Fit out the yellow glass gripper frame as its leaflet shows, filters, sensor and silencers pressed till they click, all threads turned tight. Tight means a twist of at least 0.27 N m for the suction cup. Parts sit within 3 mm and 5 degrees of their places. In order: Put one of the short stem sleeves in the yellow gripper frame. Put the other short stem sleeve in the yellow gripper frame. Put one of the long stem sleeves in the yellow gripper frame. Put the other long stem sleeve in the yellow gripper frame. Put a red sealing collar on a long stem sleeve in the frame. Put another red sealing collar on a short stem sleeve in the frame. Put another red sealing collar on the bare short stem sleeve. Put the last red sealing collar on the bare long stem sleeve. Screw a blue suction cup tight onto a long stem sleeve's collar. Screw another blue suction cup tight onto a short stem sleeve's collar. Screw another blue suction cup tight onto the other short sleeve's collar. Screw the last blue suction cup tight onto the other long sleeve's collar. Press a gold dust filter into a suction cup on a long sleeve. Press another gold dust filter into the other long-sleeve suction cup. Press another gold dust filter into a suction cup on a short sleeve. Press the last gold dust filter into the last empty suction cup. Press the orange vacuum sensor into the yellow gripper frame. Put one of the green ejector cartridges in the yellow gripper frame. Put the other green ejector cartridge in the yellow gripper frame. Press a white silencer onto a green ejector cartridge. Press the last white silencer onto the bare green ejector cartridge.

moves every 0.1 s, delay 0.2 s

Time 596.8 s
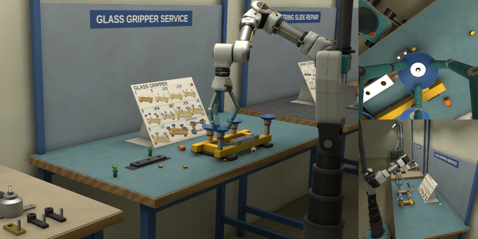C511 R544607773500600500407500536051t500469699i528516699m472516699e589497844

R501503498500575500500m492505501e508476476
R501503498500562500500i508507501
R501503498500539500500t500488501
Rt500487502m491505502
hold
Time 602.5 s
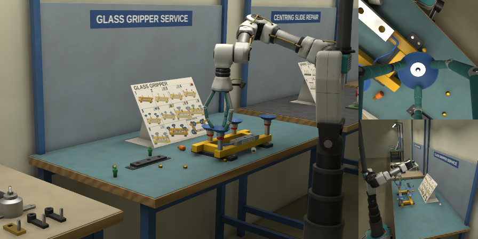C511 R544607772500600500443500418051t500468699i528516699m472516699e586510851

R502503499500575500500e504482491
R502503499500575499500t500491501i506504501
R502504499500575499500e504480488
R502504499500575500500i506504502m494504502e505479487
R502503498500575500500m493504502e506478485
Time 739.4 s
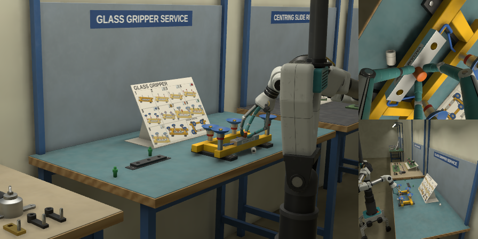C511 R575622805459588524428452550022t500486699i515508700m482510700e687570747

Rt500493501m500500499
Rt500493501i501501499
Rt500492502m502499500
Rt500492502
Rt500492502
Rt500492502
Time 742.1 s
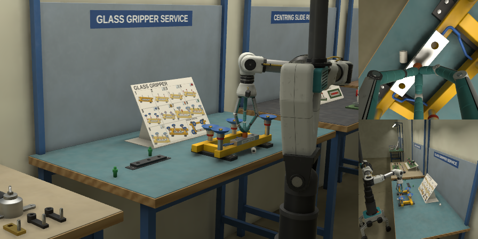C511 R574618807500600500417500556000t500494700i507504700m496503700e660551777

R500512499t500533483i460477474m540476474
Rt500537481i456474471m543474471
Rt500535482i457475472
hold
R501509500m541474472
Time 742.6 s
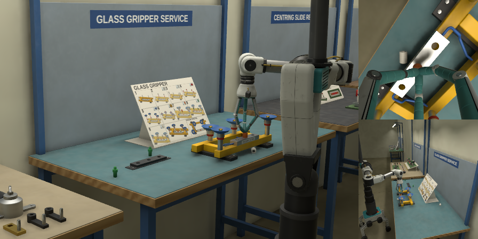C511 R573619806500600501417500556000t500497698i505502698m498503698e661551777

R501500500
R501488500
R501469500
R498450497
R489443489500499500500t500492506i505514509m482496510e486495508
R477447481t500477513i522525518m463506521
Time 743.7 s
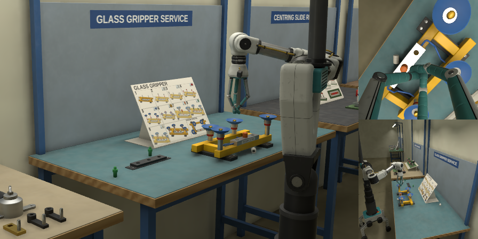C511 R560597797500600500415500553009t500505697i502488697m515502694e651545782

R447511459499495500500t500477503m470507505
R447512459499494501500t500491500i505509500
R447512459499494501500i501504500e449482507
R447511459500493501500m499500500e446482504
R447511459500493501500e443483501
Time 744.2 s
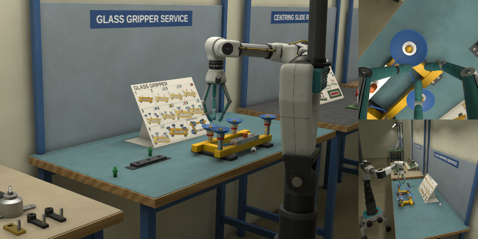C511 R536602781501600500411501546029t500479700i518510700m482511699e629536789

R446511459500493501500e442486498
R446511459500493501500
R447511460500493501500
R447511460500493501500
R447511459500493501500e441498485
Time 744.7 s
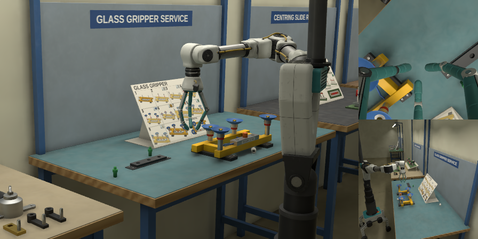C511 R513607764501600500407501537030t500478700i518511700m481511699e603528790

R446512459500493501500e441497481
R447511459500493501500
R447511459500493501500
R447511459500493501500
R447512459500494501500e447508469
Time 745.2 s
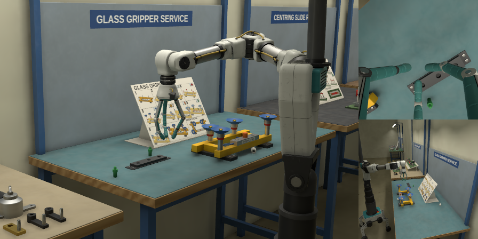C511 R489613747501600500404501527030t500479700i518511700m481511699e575526782

R446511460500494501500e448508465
R447511460500494501500e450510462
R447511459500495501500e451511458
R447512459500495501500e453513454
R449511461500496501500e458514453
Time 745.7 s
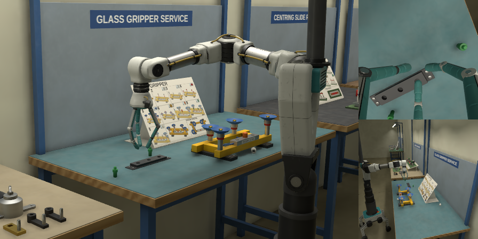C511 R465618731501600500402501517030t500479700i518511700m481511699e550529768

R454512464500496501500e462516453
R466514473
R479517482
R490512492
hold
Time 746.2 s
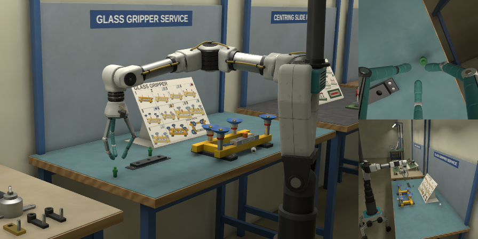C511 R445624716501600500401501512030t500479700i518511700m481511699e531535748

hold
hold
hold
hold
hold
R502499498
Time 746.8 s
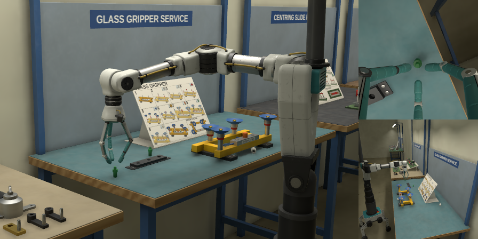C511 R443627715500600500401500512030t500479700i518511700m481511699e529537745

hold
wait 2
R502503497500499501500
R503508495
R503514494
R502516495501499500500
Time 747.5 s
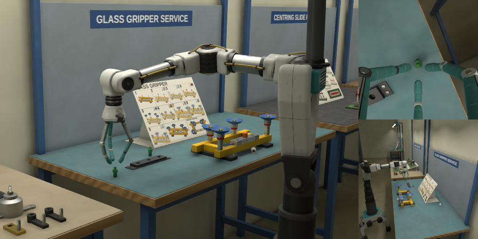C511 R443627715500600500401500512030t500479700i518511700m481511699e529537746

R502516496
R501514498
R501509499
hold
hold
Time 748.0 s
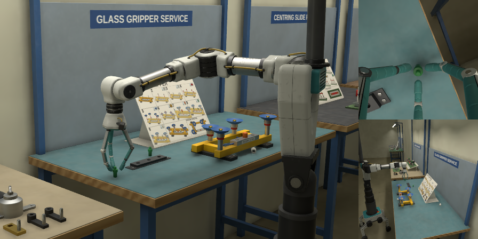C511 R444634714500600500401500510030t500479700i518511700m481511699e529541745

Rt500503500i498498500m502499500
Rt500505500i496497500m504498500
Rt500505500i496497500m504498500
Rt500505500i495498500m504498500
Rt500505500i495498500m504498500
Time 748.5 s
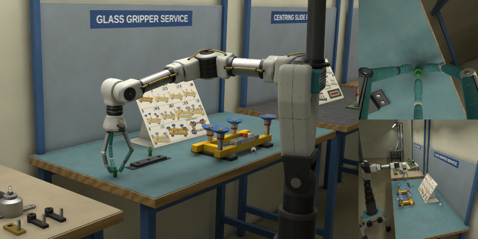C511 R444635714500600500401500510023t500482699i516509700m484509699e529542745

Rt500505500i495498500m504498500
Rt500501500i500499500m500499500
Rt500504499i494496498m505497498
Rt500507497i490494496m509494496
hold
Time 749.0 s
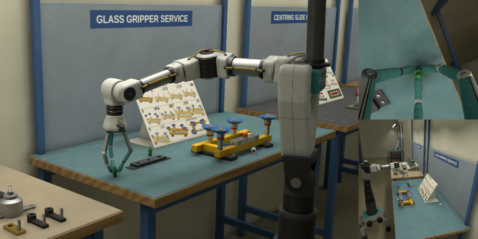C511 R444635714500600500401500510016t500486700i512508700m486508700e529541745

Rt500508497m510495497
Rt500507498
hold
Rm509494497
hold
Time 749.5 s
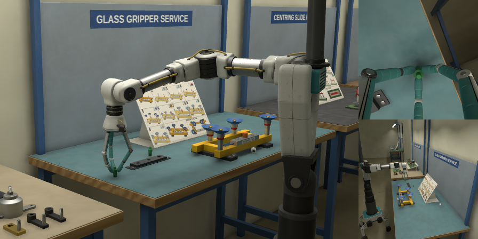C511 R444635714500600500401500510014t500487699i511507700m488508699e529542745

R501495499
R501487499
R508480504e507486509
R520477512500499500500
R534477523500497500500
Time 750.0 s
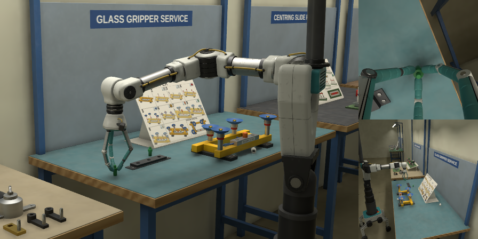C511 R444633714500600500401500510014t500487699i511507700m487507699e529541746

R545478530500496500500
R550478534500495500500
R553479535500495499500e545485545
R553479535500494499500
R553479535500494499500
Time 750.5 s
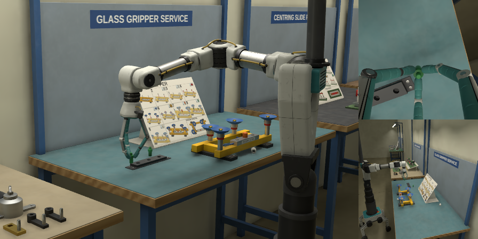C511 R460624725499600500400499505014t500487699i511507700m487507699e541533761

R552479534500493499500
R552479535500493499500e553491532
R552479535500493499500e555493529
R553480535500493499500e557494526
R553480534500492499500e558497523
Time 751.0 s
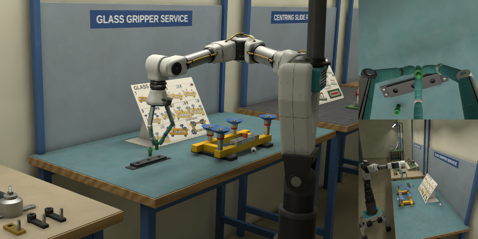C511 R483615741499600500400499496014t500487699i511507700m487507699e564528778

R553479535500492499500e560498520
R553479535500492499500
R553480535500492499500
R552480534500492499500
R552479534500492499500
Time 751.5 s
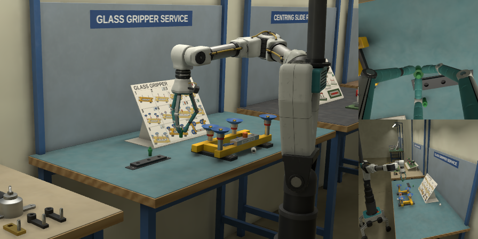C511 R506606756499600500401499484014t500487699i511507700m487507699e591526787

R552479535501492499500i490495496
R553479535501492499500
R553479535501493499500
R553479535500493499500
R552479535500494499500
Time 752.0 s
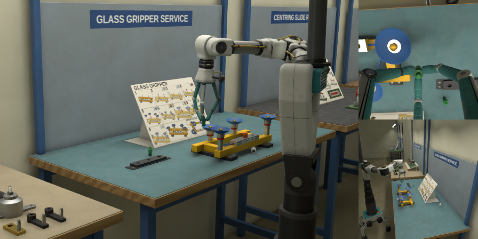C511 R530598772499600500404499472014t500487699i511507699m487507699e617531790

R552480535500494499500
R553485535501494499500
R553493535501495499500m510495496
R547511530501496499500
R534532522500497499500e533522486
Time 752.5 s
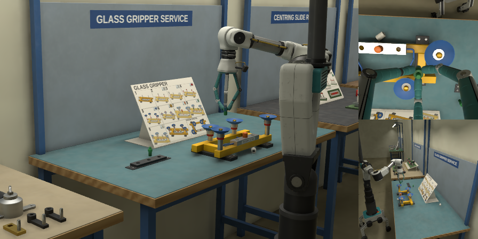C511 R553591788499600500407499463014t500487699i511507699m487507699e640539786

R520548512
R509555505
R503550500
R501541498501499500500
R500527498
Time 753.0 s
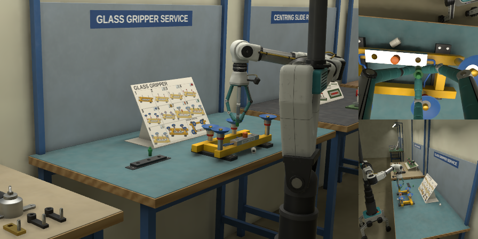C511 R564607795500600499408500460014t500487699i511507699m487507699e654547781

R501514499
hold
hold
hold
R500503498
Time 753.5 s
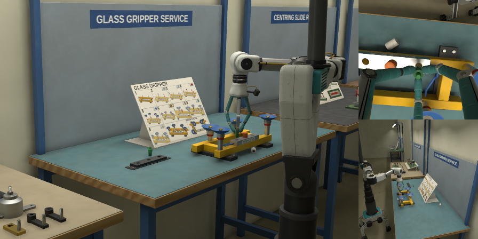C511 R564616795500600500409500459014t500487699i511507699m487507699e655547780

R500507497
R500509497
R500510497e501504498
R500513498
R501515499
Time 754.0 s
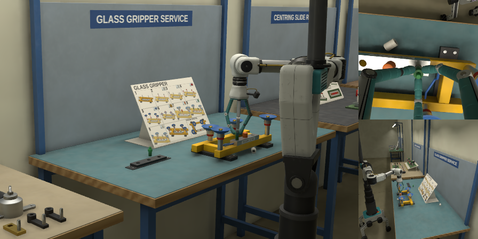C511 R564619795500600500409500459014t500487699i511507699m487507699e655547780

R501512499
hold
hold
hold
Rt500503499i495497498m505498498
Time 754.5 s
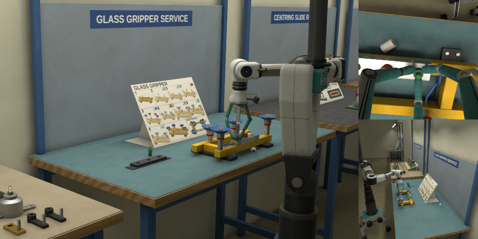C511 R564624795500600500409500459014t500487699i511507699m488507699e655548780

Rt500499500i500500501m500500501
Ri501501500m499500500
Rt500498500i502501500m499501500
Rt500498500i502502500m498501500
Rt500497500i503502500m497502500
Rt500496500i504502500m496502500
Rt500496500i504502500m496503500
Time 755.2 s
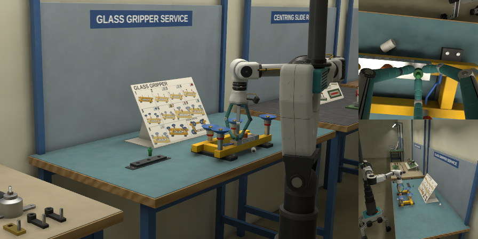C511 R564624795500600500409500459017t500485699i513508699m486508699e655548780

Rm496502500
Rt500497501i502502501m498501501
Ri501501500
Rt500503499i495497499m507496498
Rt500506498i492495498m509495497
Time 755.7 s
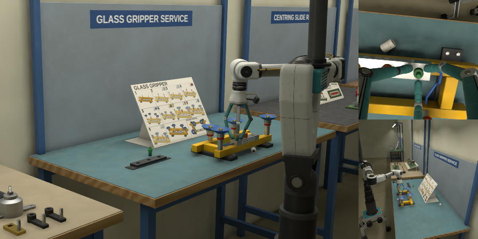C511 R564624795500600500409500459026t500482699i516509699m481511699e655548780

Rt500499501i501500501m501500500
hold
Rt500495502i506503502
Ri505503501m499500501
R501498498t500496501
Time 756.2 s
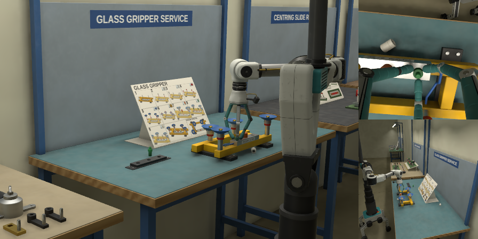C511 R564624795500600500409500459022t500483699i514508699m484510699e655548780

R501489498i504502501
R500477498
R498460499t500500499i499499500
R494450498t500501500
R479452496t500501500
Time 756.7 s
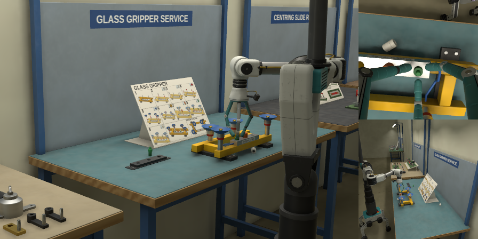C511 R564620795500600500409500459029t500479700i519511700m483510700e655548780

R461463493t500499500i500501500m499501500
R446482492i501501500
R438498491e444477517
R437510490e443477513
R437515490
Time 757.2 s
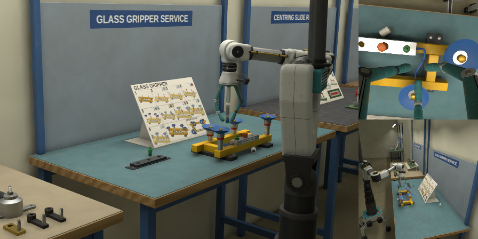C511 R550605794500600500409500459029t500479700i518511700m482511700e644542785

R437517490
R437518490501501501500
R437519490
R437518490e438493497
R437518490500500501500e436494493
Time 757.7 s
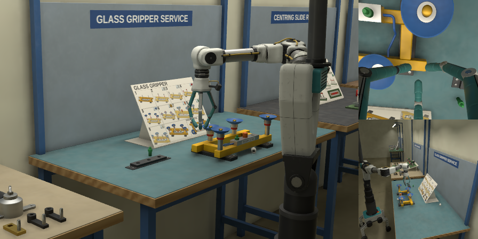C511 R522612790501600500408501460030t500479700i519511700m482511700e617533790

R437518490
R437518490
R437517490
R440516491
R445516491e443508477
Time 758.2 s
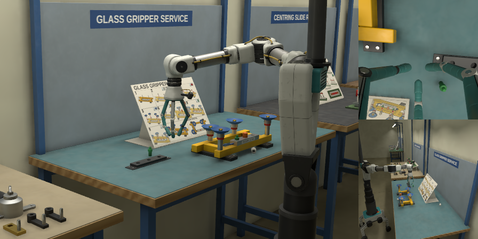C511 R494620787501600499408501460030t500479700i519511700m482511700e588531787

R455513492e454509479
R467509494e466508483
R481504496
hold
hold
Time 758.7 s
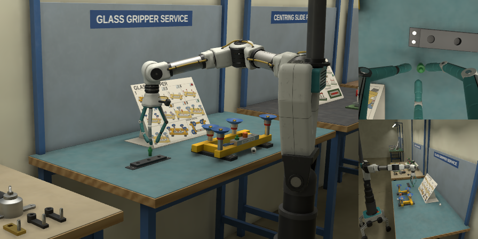C511 R474627785501600500408500460030t500479700i519511700m482511700e565534779

R501499499
hold
hold
R502507499
R502515498
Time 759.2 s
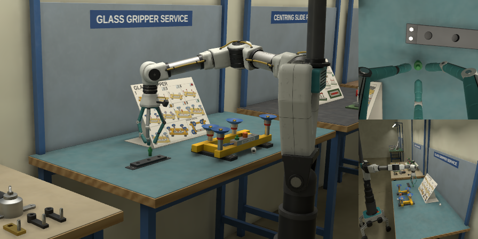C511 R472627785500600500408500460030t500479700i519511700m482511700e563535778

R502521498
R501520498
R501513498
R501506498
R501500499501501500500
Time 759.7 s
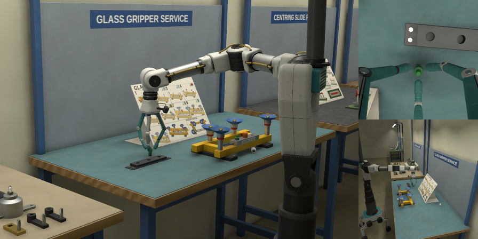C511 R473634785500600500408500460030t500479700i519511700m482511700e562538778

Rt500503500i497498500m503498500
Rt500505500i495497500m505497500
Rt500505500m505497500
Rt500505500i495497500m505497500
Rt500505500i495497500m505497500
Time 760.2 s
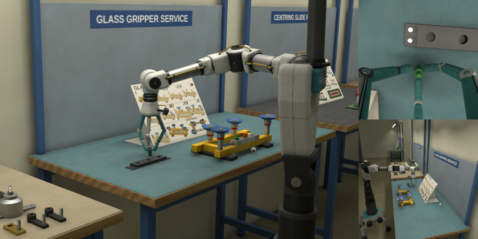C511 R473635785500600500408500461022t500482700i515509700m485509700e562539778

Rt500505500i495497500m505497500
Rt500502499i496497498m504497498
Rt500506497i490494495m510494495
Rt500507497
Rm509496496
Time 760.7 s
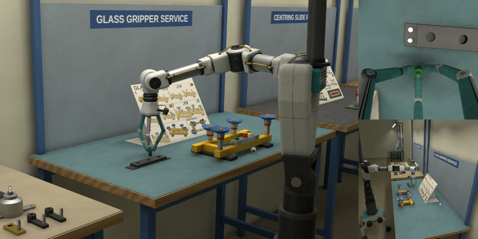C511 R473635785500600501408500461015t500486700i513507700m488506700e562539778

Ri491495497m509496497
hold
hold
R500491498
R500482498
R501468498e500486500
